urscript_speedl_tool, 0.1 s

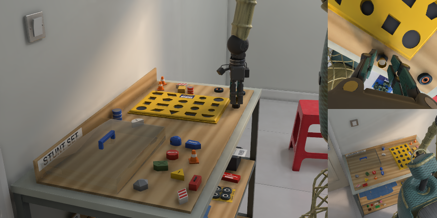R 286 660 1702, 0 100 -1, 8 1 100, 40. Camera 1512, -1 38 92, 100 3 0

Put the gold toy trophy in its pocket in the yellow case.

speedl(in_tool([0.000, -0.002, 0.046, -0.03, 0.05, 0.00]), a=5)
rq_move(209)
